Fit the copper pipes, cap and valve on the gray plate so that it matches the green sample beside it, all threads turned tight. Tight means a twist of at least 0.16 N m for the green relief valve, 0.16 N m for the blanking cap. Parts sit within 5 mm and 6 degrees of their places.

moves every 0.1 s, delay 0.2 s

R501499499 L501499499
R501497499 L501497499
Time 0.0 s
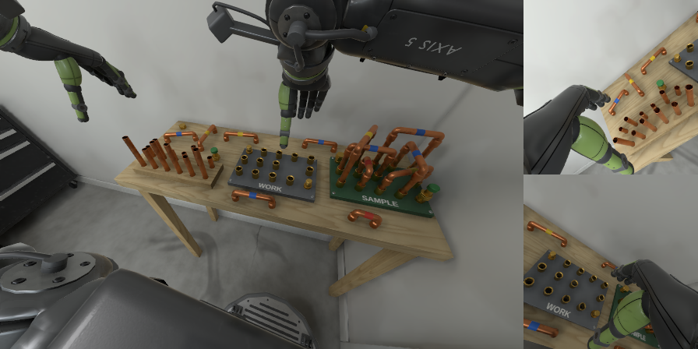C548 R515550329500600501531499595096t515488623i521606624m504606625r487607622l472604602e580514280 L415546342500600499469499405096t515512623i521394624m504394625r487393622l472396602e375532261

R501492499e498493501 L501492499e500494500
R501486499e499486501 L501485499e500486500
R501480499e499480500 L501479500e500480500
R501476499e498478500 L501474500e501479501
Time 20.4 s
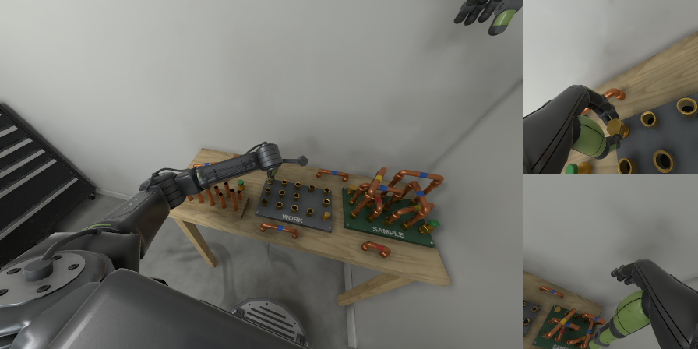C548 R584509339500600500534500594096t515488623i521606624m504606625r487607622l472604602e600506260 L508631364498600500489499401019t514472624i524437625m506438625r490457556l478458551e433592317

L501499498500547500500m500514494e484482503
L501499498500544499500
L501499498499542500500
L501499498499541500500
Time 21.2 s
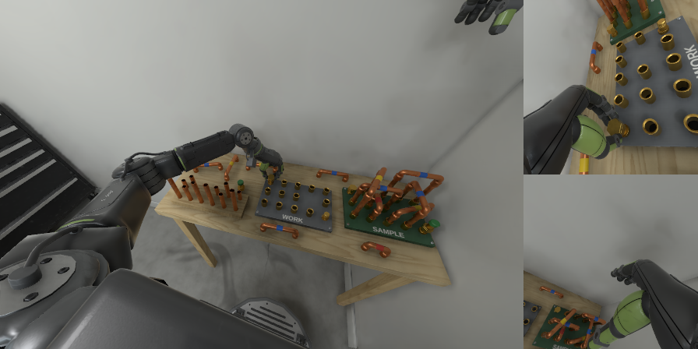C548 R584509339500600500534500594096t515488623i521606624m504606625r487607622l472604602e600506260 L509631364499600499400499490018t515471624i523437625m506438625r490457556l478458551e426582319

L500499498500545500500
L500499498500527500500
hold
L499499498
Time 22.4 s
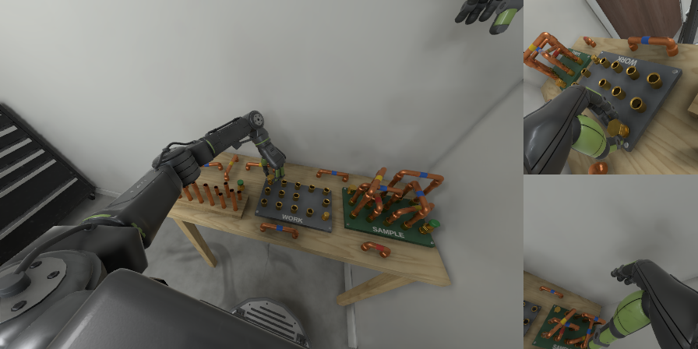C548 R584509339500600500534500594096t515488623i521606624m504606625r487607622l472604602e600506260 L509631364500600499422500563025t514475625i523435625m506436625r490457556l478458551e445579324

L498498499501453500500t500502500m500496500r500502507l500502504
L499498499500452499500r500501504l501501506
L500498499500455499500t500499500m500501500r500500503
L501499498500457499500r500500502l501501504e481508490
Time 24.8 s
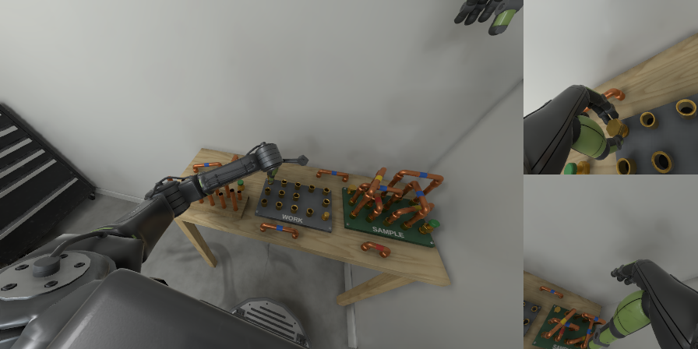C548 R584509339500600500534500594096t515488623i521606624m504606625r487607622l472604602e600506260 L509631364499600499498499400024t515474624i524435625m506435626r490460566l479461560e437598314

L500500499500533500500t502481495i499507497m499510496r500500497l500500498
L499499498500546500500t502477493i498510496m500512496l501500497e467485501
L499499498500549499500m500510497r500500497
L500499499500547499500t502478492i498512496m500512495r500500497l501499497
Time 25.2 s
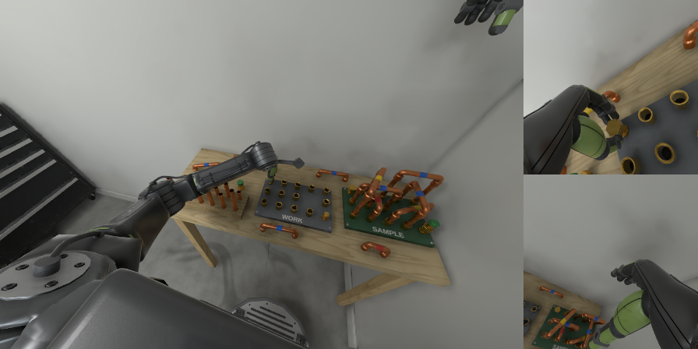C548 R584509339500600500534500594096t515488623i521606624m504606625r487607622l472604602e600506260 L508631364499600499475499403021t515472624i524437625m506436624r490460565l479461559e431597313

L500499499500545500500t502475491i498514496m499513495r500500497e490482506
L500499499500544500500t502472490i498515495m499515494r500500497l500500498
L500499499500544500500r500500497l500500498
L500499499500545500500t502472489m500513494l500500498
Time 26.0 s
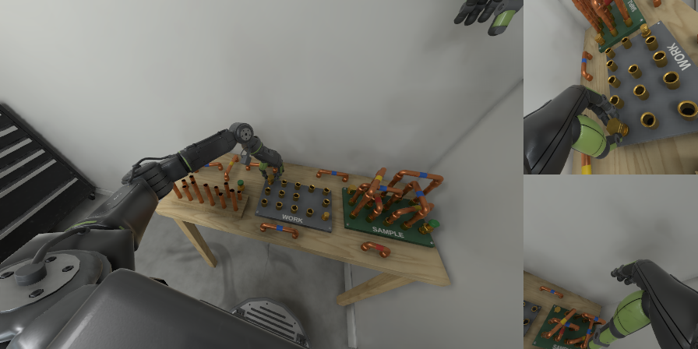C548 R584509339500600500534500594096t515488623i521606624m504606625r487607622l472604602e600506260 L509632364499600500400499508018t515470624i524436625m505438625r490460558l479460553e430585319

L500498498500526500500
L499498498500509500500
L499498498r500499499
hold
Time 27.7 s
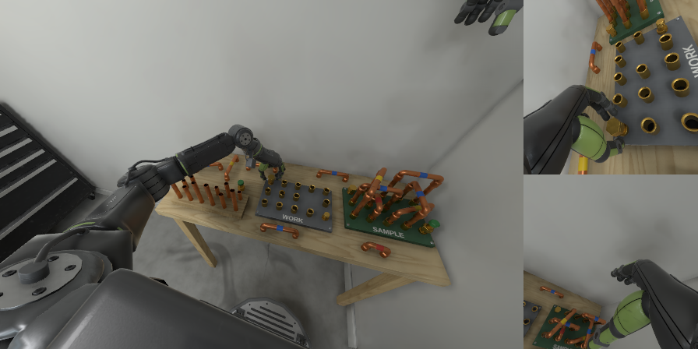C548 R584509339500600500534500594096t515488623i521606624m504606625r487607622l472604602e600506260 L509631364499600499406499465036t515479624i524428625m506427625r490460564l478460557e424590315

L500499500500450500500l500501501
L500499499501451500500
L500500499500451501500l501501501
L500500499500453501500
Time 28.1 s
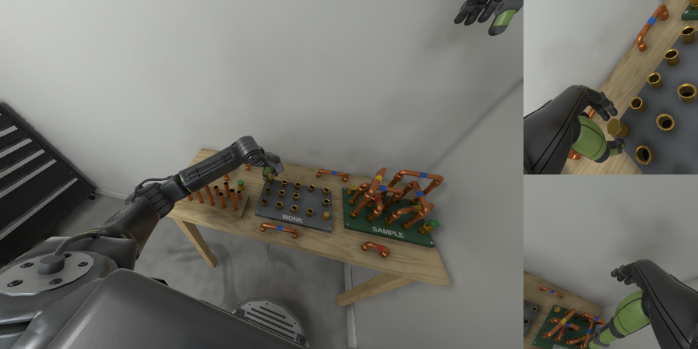C548 R584509339500600500534500594096t515488623i521606624m504606625r487607622l472604602e600506260 L509631364500600499446499416036t515479624i524428625m506427625r490460566l478460559e427598311

L500499499500470501500
hold
hold
hold
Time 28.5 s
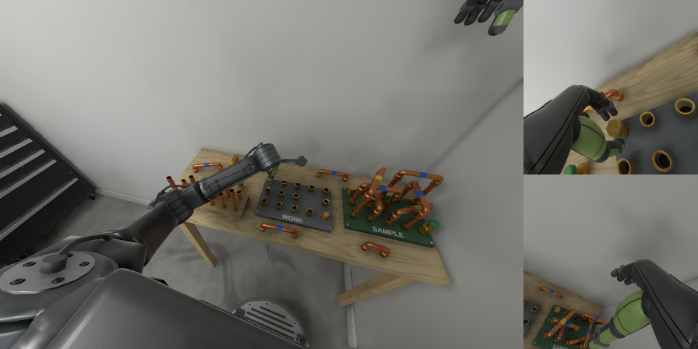C548 R584509339500600500534500594096t515488623i521606624m504606625r487607622l472604602e600506260 L509631364500600500497500400036t515479624i524428625m506427625r490460566l479461560e438603310

L499499499500500500500
hold
L500500498t500495500i500504500m500504500
L500500498
Li500504500m501504500
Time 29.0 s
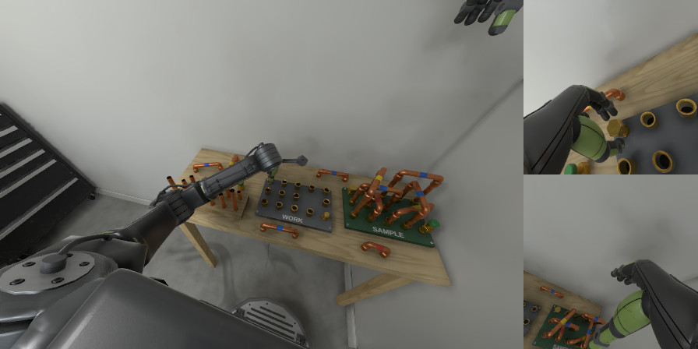C548 R584509339500600500534500594096t515488623i521606624m504606625r487607622l472604602e600506260 L509631364500600500497500400036t515479624i524428625m506427625r490460566l479461560e439603310

L500499499t500496500i500504500m501504500
Lt500496500i500504500m500504500
Lt500501500i500504500m500504500
Li500504500m499500500
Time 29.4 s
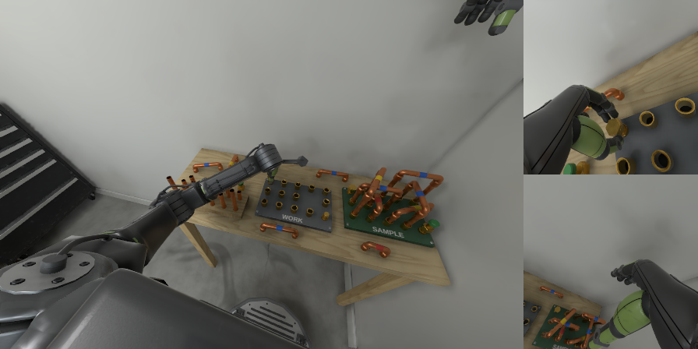C548 R584509339500600500534500594096t515488623i521606624m504606625r487607622l472604602e600506260 L509632364500600500497500400026t515474624i524433625m507432625r490460566l479461560e439603310

Lt501494499i499501500m500502500
L500499499500511500500t502482495i498506498m500507497r500499498l500500498
L500499499500531500500t502476493i498509497m500510496r500500497
L500499499500544500500t502478493i499510496r500500497l501500497
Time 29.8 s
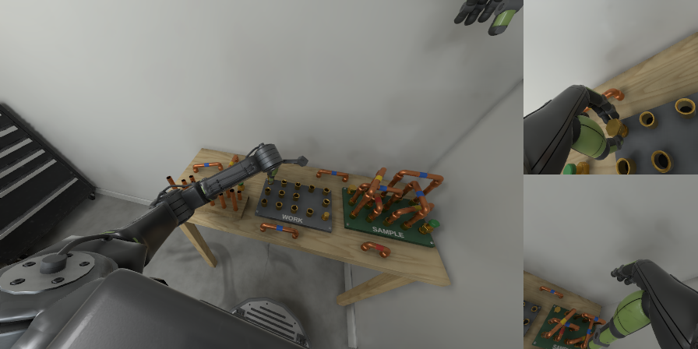C548 R584509339500600500534500594096t515488623i521606624m504606625r487607622l472604602e600506260 L509632364500600500495499400023t515473624i524436625m506435625r490460566l479461560e439603310

L500499499500548500500t502477492i499511496m500510496r500500497
L500499499500548500500t502476492i499512496m499511496r500500497l501499497
L500498499500548500500t503474491i498513496m499512495r500500497
L500498499500548500500t503471488i498514495m499514494r500500497l500500498
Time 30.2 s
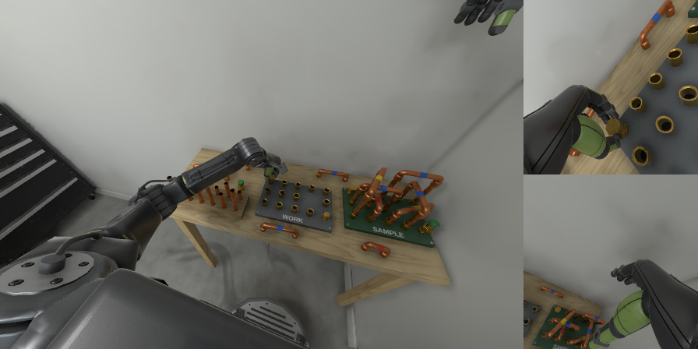C548 R584509339500600500534500594096t515488623i521606624m504606625r487607622l472604602e600506260 L509632364499600499429499430020t515471624i524437625m506436625r490460562l479461556e426597311

L500499499500548499500t503470488i497515495r500500497l500500498
L501499499499548499500l500500498
L501498499500549500500i497516495r500499498l500499498
L501498498500550500500
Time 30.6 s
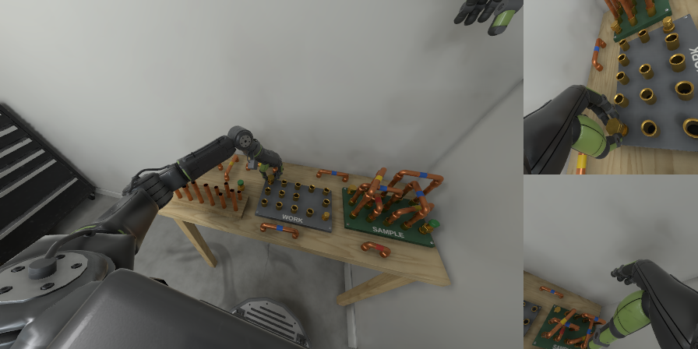C548 R584509339500600500534500594096t515488623i521606624m504606625r487607622l472604602e600506260 L509632364499600500401499485019t515470624i524436625m505437624r490460559l479460553e427592315

L501499498500550500500
L501498498500540500500t501471489i498517494m501512495r499499499l500499499
L501498497500521501500
hold
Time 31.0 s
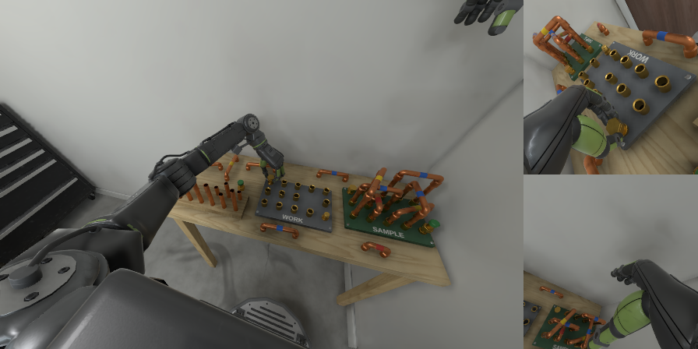C548 R584509339500600500534500594096t515488623i521606624m504606625r487607622l472604602e600506260 L509632364500600500419501559018t516470624i523436625m505437624r490459557l479459552e446584323

Lt500471488r500498499
hold
Lt500483495i499509497m500507497r500499500
Lt501498500i500501500m500501500r500501500
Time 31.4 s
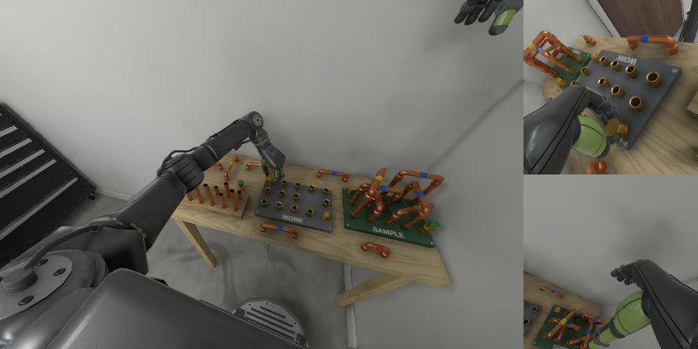C548 R584509339500600500534500594096t515488623i521606624m504606625r487607622l472604602e600506260 L509632364500600500422500563018t514470624i524437625m506437625r490457556l478458551e448583323

Lt502502500i500498500m500498500
Lt502503500i500495500m500496500r500501500
L500499499500490500500t501507500i500491500m500492500r500501502l500501501
L499499499500471500500r500501504l500501504
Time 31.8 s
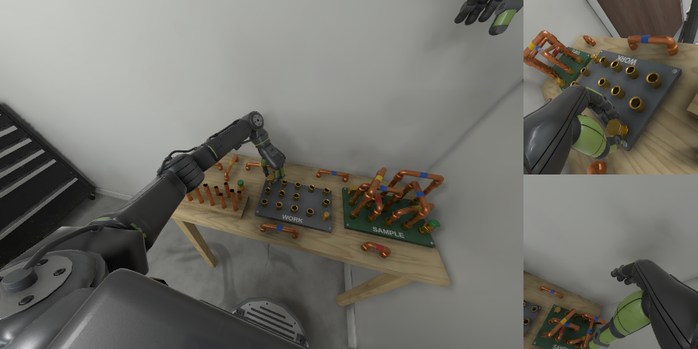C548 R584509339500600500534500594096t515488623i521606624m504606625r487607622l472604602e600506260 L509631364500600500422500563023t515474625i524436625m506436625r490458556l478458551e448583323

L498499499500457500500i499496500l500501503
L498499499500451500500t500501500r500501506l501501505
L499499499500451499500t500499500l501501504
L500499498500452499500r500500504l501501504
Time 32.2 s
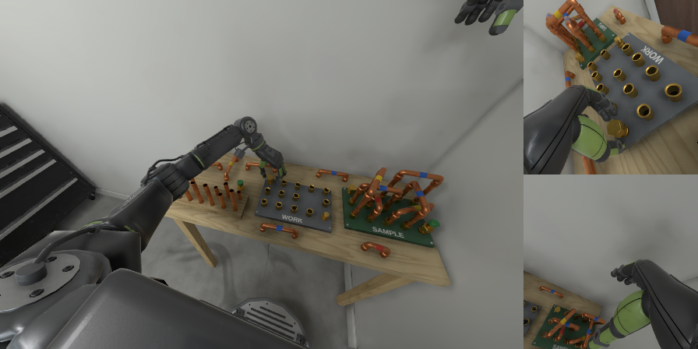C548 R584509339500600500534500594096t515488623i521606624m504606625r487607622l472604602e600506260 L509632364499600500402499521037t516480625i524428625m506428625r490459560l478460554e437588320

L501499498500453500500r500500502l500500502
L501499498500453500500r500500502l500500502e495514490
L500499499500453499500t499500500l500500501
L500499499500452500500
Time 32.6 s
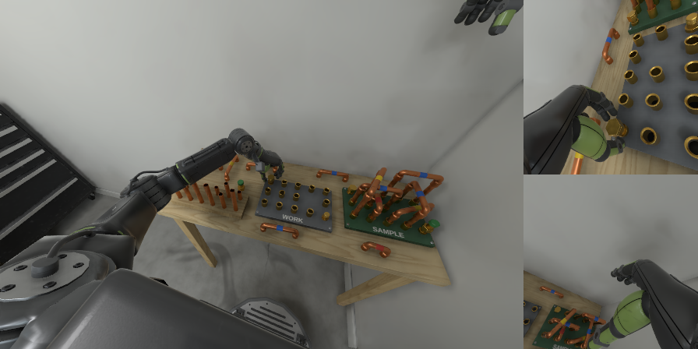C548 R584509339500600500534500594096t515488623i521606624m504606625r487607622l472604602e600506260 L509632364499600499413499451036t516479625i524428625m506428625r490460565l479461559e425593314

L500499500500451500500
L501499499501450500500
L500499499500456501500
L500499499500475501500
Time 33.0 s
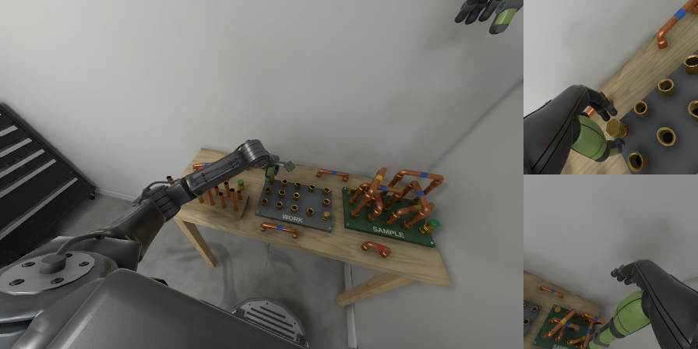C548 R584509339500600500534500594096t515488623i521606624m504606625r487607622l472604602e600506260 L509631364501600500477500403036t515479625i524428625m506428625r490460566l479461560e434602310

L500499499500492501500
hold
hold
L499500499
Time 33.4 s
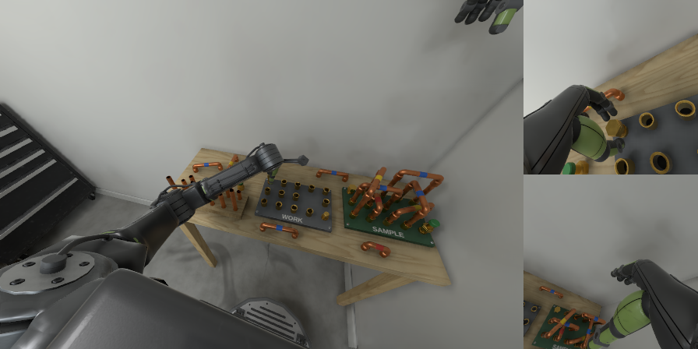C548 R584509339500600500534500594096t515488623i521606624m504606625r487607622l472604602e600506260 L509631364500600500499500400036t515479625i524428625m506428625r490460566l479461560e440603310

Lt500497500i500502500m500502500
Lt500494500i500505500m500504500
Lm500504500
Lt500495500i500505500m500504500
Lt500500499i500505500m500504500
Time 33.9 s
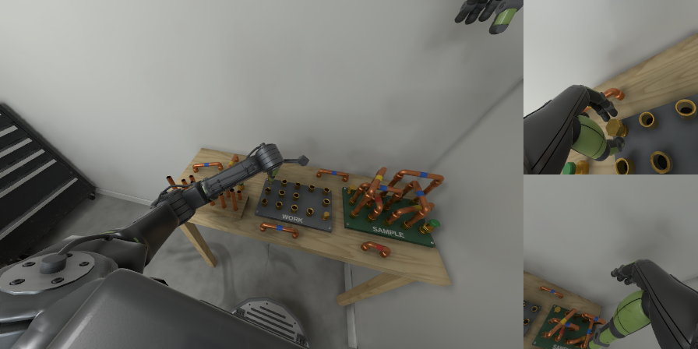C548 R584509339500600500534500594096t515488623i521606624m504606625r487607622l472604602e600506260 L509631364499600499499499400029t515475625i524431625m506431625r490460566l479461560e440603310

Li500505500m500504500
L499499500i500505500m500505500
Lt501492499i500503499m500502499
Lt502480495i499507497m500506497r500500498l500500498
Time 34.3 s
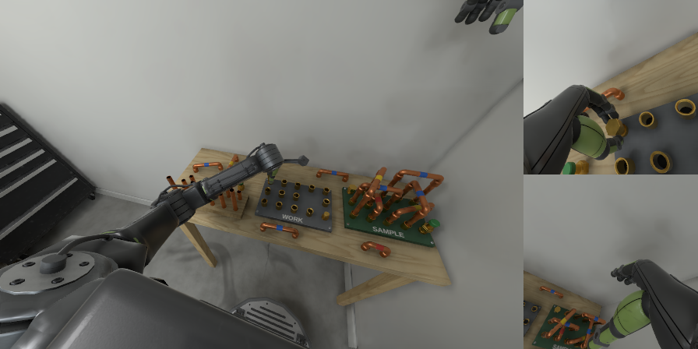C548 R584509339500600500534500594096t515488623i521606624m504606625r487607622l472604602e600506260 L509631364499600499499499400024t515475624i524436626m506435625r490460566l479461560e440603310

L499499498500515500500t503469489i498512495m500511494r500500497l501500497
L500499499500535500500t503469488i498513495m500512494r500500497
L500499500500546500500t503472490i498515495m500513495r500500497l501499497
L500499499500549500500t502479494i498511497m500509497r500500497
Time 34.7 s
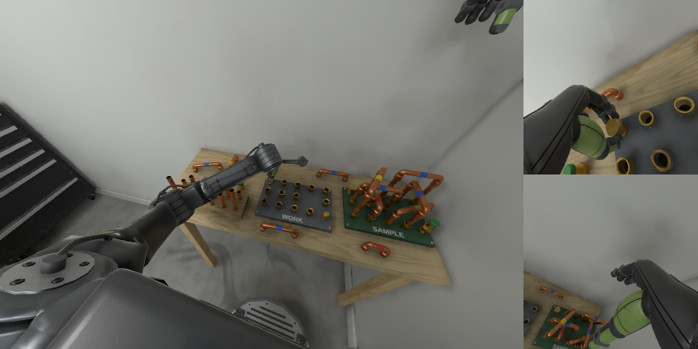C548 R584509339500600500534500594096t515488623i521606624m504606625r487607622l472604602e600506260 L508632364499600499490499401020t515471624i524437625m506436624r490460564l479461558e437603310

L500499499500549500500t503476492i498512496m499511496r500500497l500500498
L500499499500548500500t503473490i497514495m499512495r500500497l500500498
L500499499500547499500t503471489i497515495m499513495l500500498
L500499499499547499500r500499498l500499498
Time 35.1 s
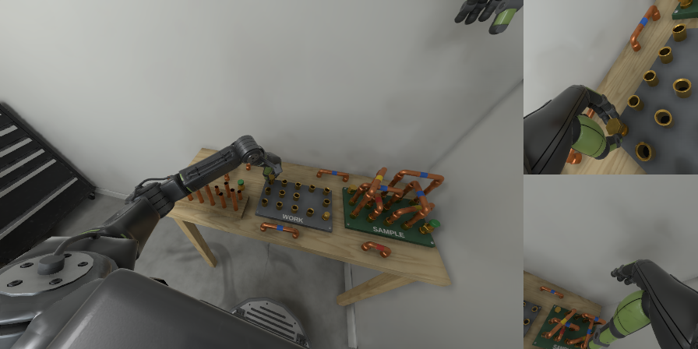C548 R584509339500600500534500594096t515488623i521606624m504606625r487607622l472604602e600506260 L509632364499600499427499432020t515471624i524437625m506437625r490460561l479460555e426597312

L501499499500548500500r500499498l500499498
L501499499500549500500
L501499498500550500500
L501499498500550500500t500472489i498516494m500511495r499499499l500499499
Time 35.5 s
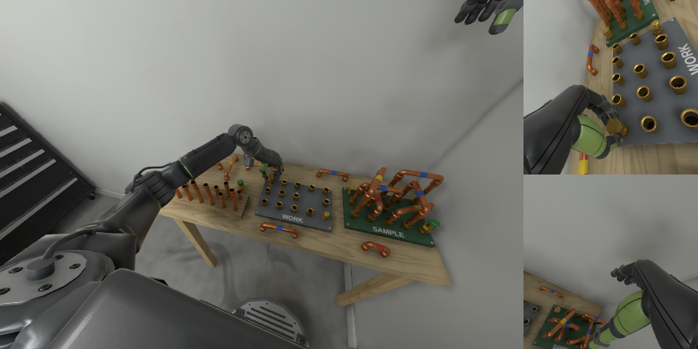C548 R584509339500600500534500594096t515488623i521606624m504606625r487607622l472604602e600506260 L509632364499600499400499496019t517471624i523436625m505438625r491459558l479459552e430591317

L500499498500539500500
L500498498500519501500
Lr500498499
hold
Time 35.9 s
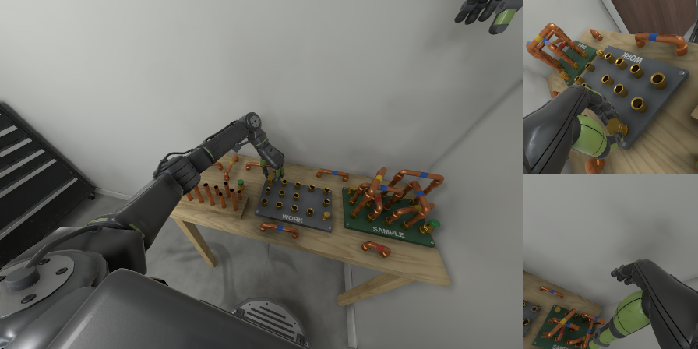C548 R584509339500600500534500594096t515488623i521606624m504606625r487607622l472604602e600506260 L509632364501600500420501560018t517471624i523436625m505438625r490459556l478458551e447583323

Lt500475491i498515495m501509496
Lt499481494i499512496m501507497
hold
L500498497
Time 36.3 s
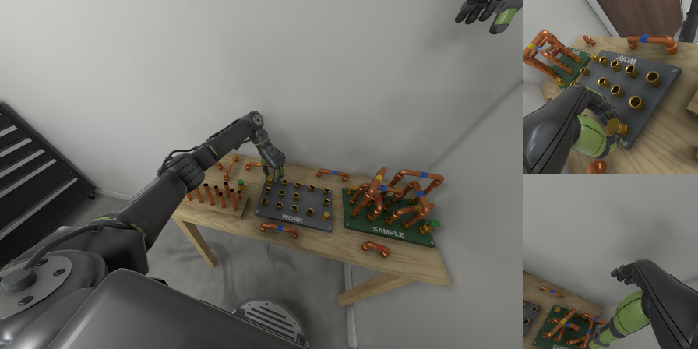C548 R584509339500600500534500594096t515488623i521606624m504606625r487607622l472604602e600506260 L509631364500600500422500563019t515471624i524436625m506438625r490457556l478458551e448583323

Lt501480494
hold
Lt503480493i498510497
hold
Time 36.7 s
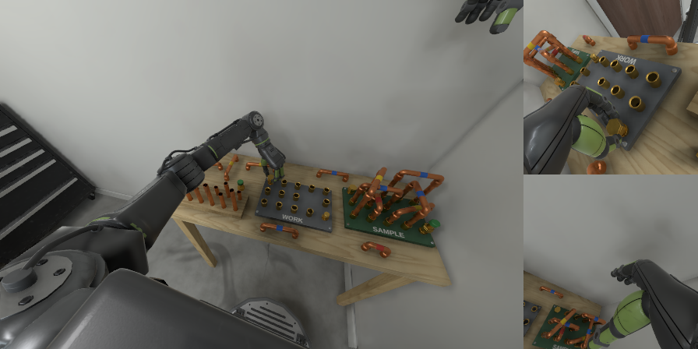C548 R584509339500600500534500594096t515488623i521606624m504606625r487607622l472604602e600506260 L509631364499600500423500563020t513472624i524437625m506437625r490457556l478458551e448583323

Lt502484496i498508498m500505498
Lt500495499i499503499m500502499
Lt500501500i500499500m500499500
L500499498t500503500i501497500m500497500
L500499498500497500500t500504500i501495500m500495500
L500499498500480500500t501506500i500492500m500491500r500502504l500502504
L499499499500461500500t502505500i499494500m500494500l500501503
L498500499500452500500t502502500r500502507l501502506
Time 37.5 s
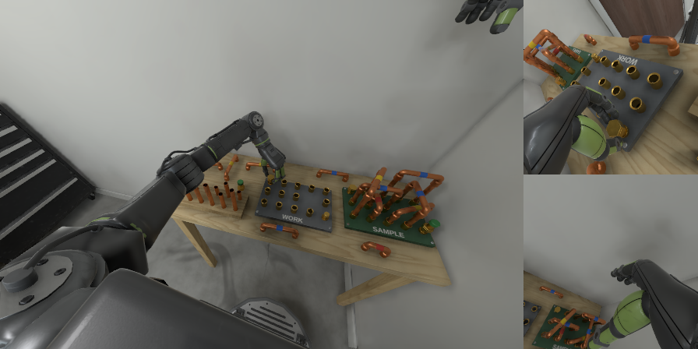C548 R584509339500600500534500594096t515488623i521606624m504606625r487607622l472604602e600506260 L509631364499600499419500559028t513476624i525433625m506433625r490457556l478458551e447583323

L498499499501451499500l500500503e460513485
L499499499501452499500t500499500r500500504l500500503
L501499498500453499500r500500502l500500502
L502499498500452499500r500500502e495519486
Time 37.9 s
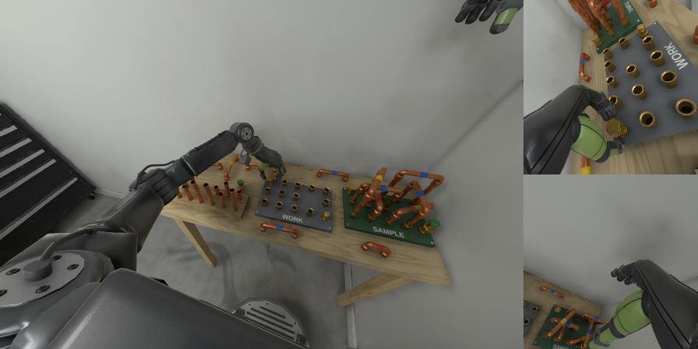C548 R584508339500600500534500594096t515488623i521606624m504606625r487607622l472604602e600506260 L509632364499600500401499483036t515479624i524428625m506428625r490460563l478460557e427591315

L501499499500451500500r500500502
L500499499500450500500l501500501
L500499499500451500500
L500499499500451500500
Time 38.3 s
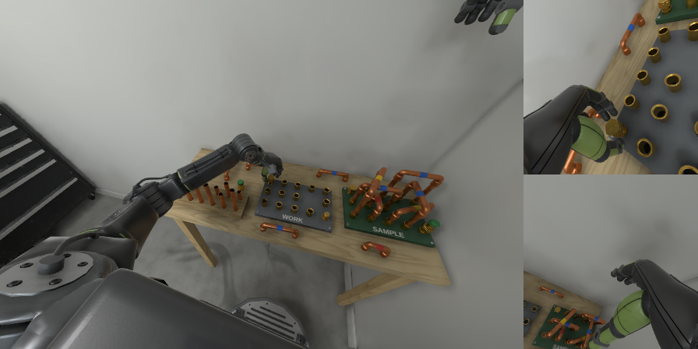C548 R584509339500600500534500594096t515488623i521606624m504606625r487607622l472604602e600506260 L509632364499600499438499422036t515479624i524428625m506428625r490460566l478460559e427599311

L500499500500452500500l500501501
L500499499500468501500
L499499498500488501500
hold
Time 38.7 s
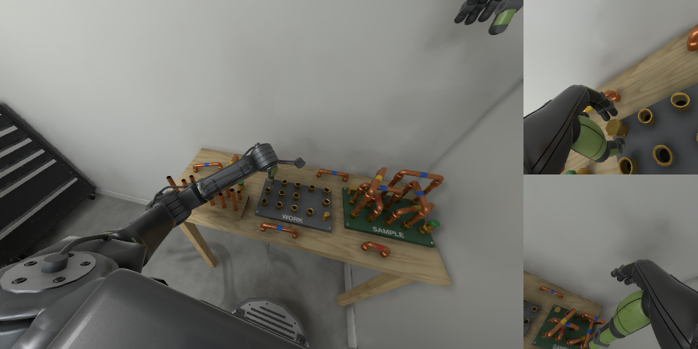C548 R584509339500600500534500594096t515488623i521606624m504606625r487607622l472604602e600506260 L509631364501600500493500400036t515479624i524428625m506428625r490459566l479461560e437603310

hold
L499500499
hold
L500500500
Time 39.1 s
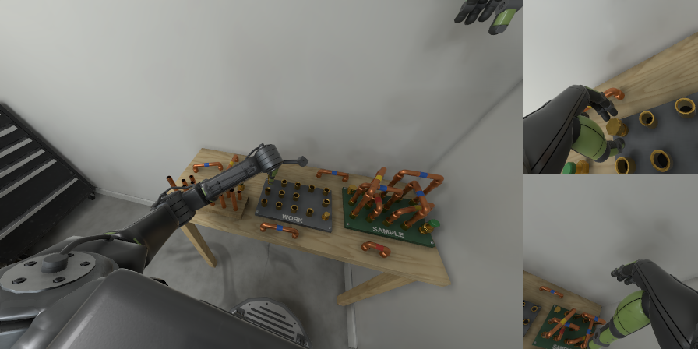C548 R584509339500600500534500594096t515488623i521606624m504606625r487607622l472604602e600506260 L509631364500600500498500400036t515479624i524428625m506428625r490459566l479461560e440604310

L500500500
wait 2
Lt500495500i500504500m500504500
L500498499i500505500
Lt500495500i500505500m500504500
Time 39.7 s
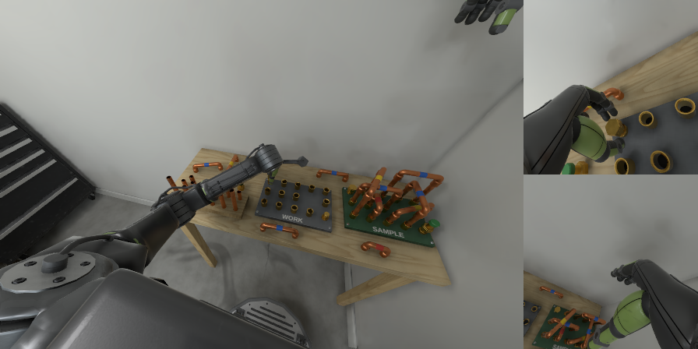C548 R584509339500600500534500594096t515488623i521606624m504606625r487607622l472604602e600506260 L509632364500600500498500400036t515479624i524428625m506428625r490459566l479461560e440604310

Lt500496500i500505500m500504500
Lt500501500i500505500m500504500
Lt500501500i500505500m500504500
Li500503500m500499500
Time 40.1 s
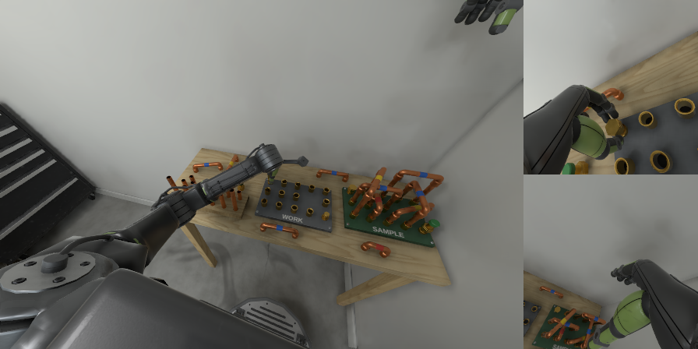C548 R584509339500600500534500594096t515488623i521606624m504606625r487607622l472604602e600506260 L509632364500600500498500400025t515474625i524435625m506434625r490459566l479461560e440604310

L499498499500503500500t501487497i499505498m500504498r500500499l500499499
L499499499500520500500t502475493i498510496m499510496r500500497l501500497
L500499499500539500500t502472490i498512495m499512495l501500497
L499498499500548500500t502473490i498512495r500500497l501500497
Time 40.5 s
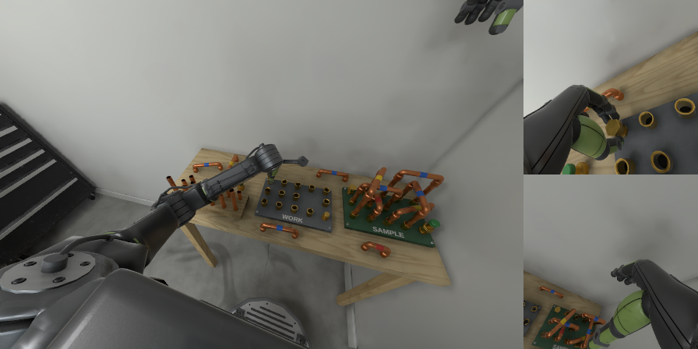C548 R584509339500600500534500594096t515488623i521606624m504606625r487607622l472604602e600506260 L509632364500600499492499400022t515473624i524437625m506435625r490459566l479461559e437603310

L499498500500549500500t502471489i498513496m500513495r500500497l501500497
L499498500500548500500i497513495r500500497
L499498501500548499500r500500497l500500498
L499498501500548499500m500513494r500500497l500500498
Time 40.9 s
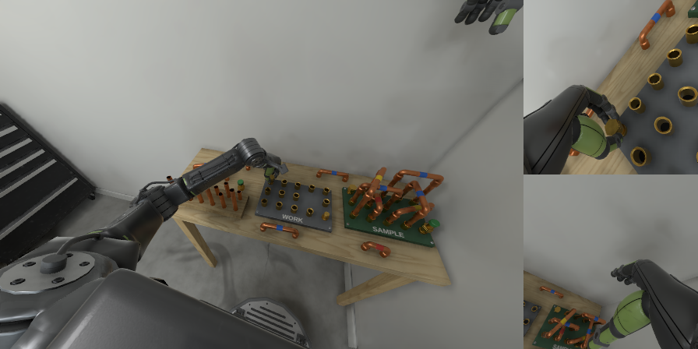C548 R584509339500600500534500594096t515488623i521606624m504606625r487607622l472604602e600506260 L509632364499600499436499423019t516471624i524438624m506436624r490460562l479461556e428599311

L499498501500548500500
L500498501500549500500r500499498l500499498
L500498501500550499500
L501498501500550499500
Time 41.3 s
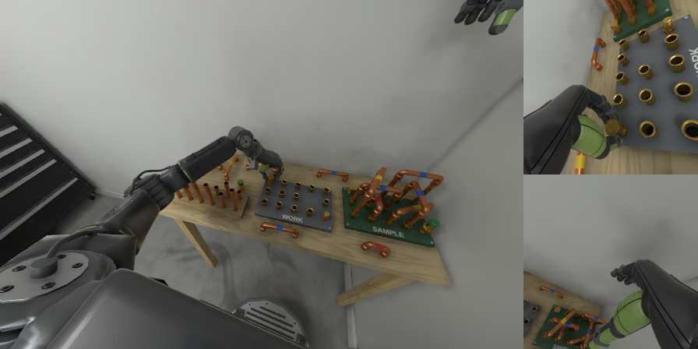C548 R584509340500600500534500594096t515488623i521606624m504606625r487607622l472604602e600506260 L509632364499600499401498485019t516471624i523438625m506436624r491460559l479461553e428592316

L501498501500548500500t500471489r499499499l500499499
L501498500500531500500
hold
L501497500501502500500t499472489r500499499l500499500
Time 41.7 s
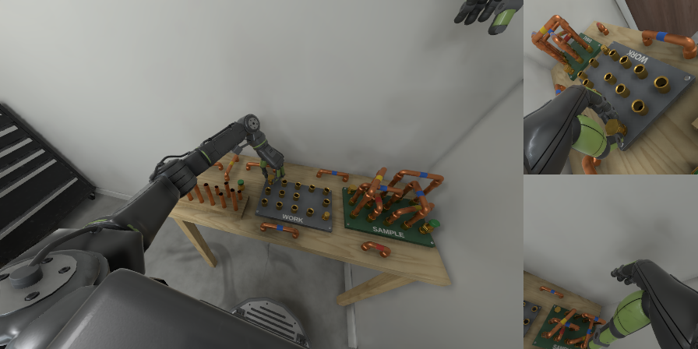C548 R584509340500600500534499594096t515488623i521606624m504606625r487607622l472604602e600506260 L509632364499600499416500555019t517471624i523438625m506436624r490459557l479460552e446585322

hold
L500499499500500500500
hold
hold
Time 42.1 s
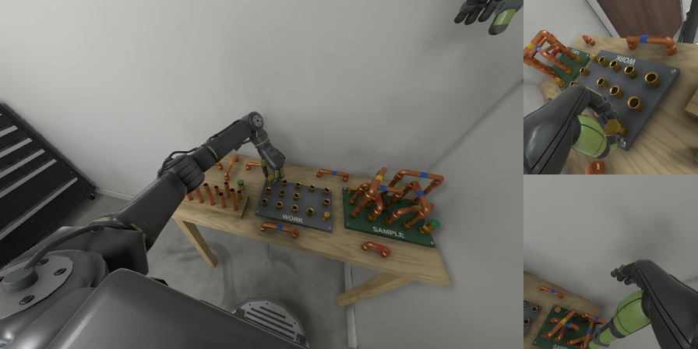C548 R584509339500600500534500594096t515488623i521606624m504606625r487607622l472604602e600506260 L509632364499600500422500563019t516471624i523438625m506436624r490458556l478458551e448583323

hold
L501498500t499474490i499512496m499512495
L502498500t499488497i500505499m500506498
Lt500501500i500499500m500499500
L502498500501496500500t500503500i499497500m500497500
L502498500501479500500t500504500i499496500m500496500
